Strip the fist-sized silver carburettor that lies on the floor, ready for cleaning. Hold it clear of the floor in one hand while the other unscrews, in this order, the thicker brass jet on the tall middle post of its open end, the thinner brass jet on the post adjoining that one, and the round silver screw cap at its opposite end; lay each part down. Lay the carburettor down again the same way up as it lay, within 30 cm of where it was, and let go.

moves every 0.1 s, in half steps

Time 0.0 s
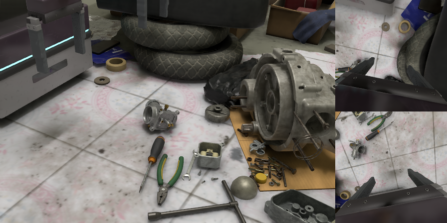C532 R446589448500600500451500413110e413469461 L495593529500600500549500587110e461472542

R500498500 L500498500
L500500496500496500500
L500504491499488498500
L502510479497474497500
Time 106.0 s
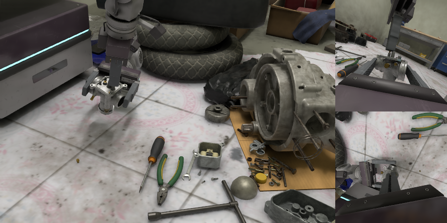C532 R473607457484595527510529405004e432510457 L467617456485495401403480516094e462559532

R498498501519392470500
R498500501519394470500
R498500501518394470500
R497498499517392469500
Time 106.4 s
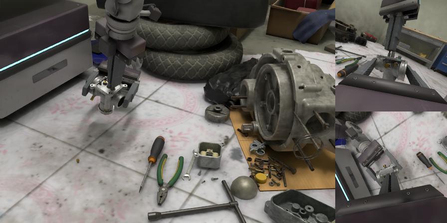C532 R473607457484595527573530438004e432510457 L467617456485496401403479516094e462559532

R497498499519392468500
R498498501519392470500
R500500500518394470500
R500500500518394470500
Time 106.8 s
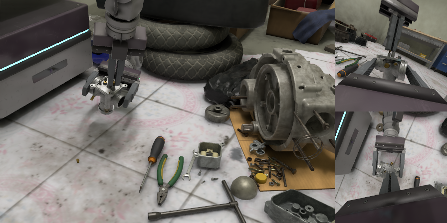C532 R473606457484595527597510524004e432510457 L467617456485496401403479515094e462559532

R497500499517392469500
R498498501514416476500
R500498500508460488500
R500500500503490497500
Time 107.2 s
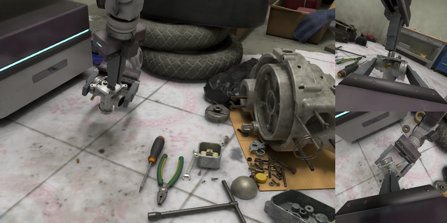C532 R473606457483595527568491573004e432510457 L467617456485495401403479515094e462559532

hold
hold
R498500501498500501510
hold
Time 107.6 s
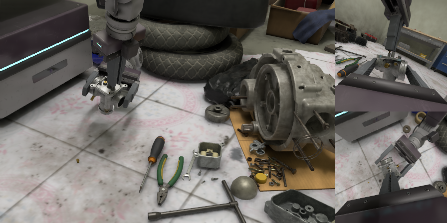C532 R473607457483595527568491573005e432510457 L467617456485496401403479515094e462559532

hold
R500498500
R500498500496524506500
R500498500488566518500
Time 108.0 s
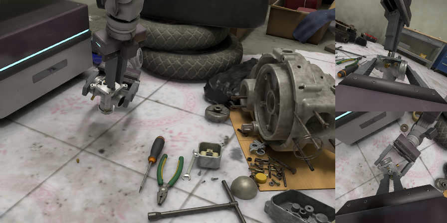C532 R473607457483595527577496564014e432510457 L467617456485495401403479515094e462559532

R500498500483596527500
R500498500482606530500
R500498500482606530500
R498498501481606530500
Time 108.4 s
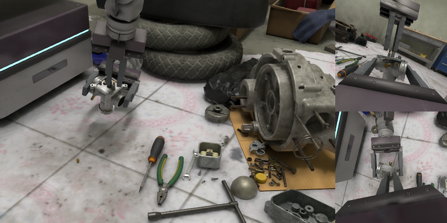C532 R473607457484595527598520491014e432511457 L467617456485495401403479515094e462559532

R498498501481606530500
R500498500481608530500
R500498500482608530500
R498498501482606530500
